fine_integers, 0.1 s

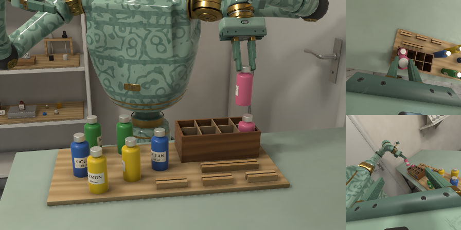R 413 -85 1226, -2 98 -18, 98 -2 -19, 110. L 394 402 1084, 44 20 -87, 42 -91 0, 24. Base. Camera 1441 506 1370, -89 -25 -38, -27 96 1
41250,-8501,122578,-14242,-11886,-9716,11000,39369,40211,108393,-28720,-6369,-7507,2435,0,0,0

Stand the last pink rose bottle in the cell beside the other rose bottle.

41271,-8557,122570,-14237,-11887,-9723,11000,39350,40288,107848,-28698,-6390,-7468,1943,0,1,0
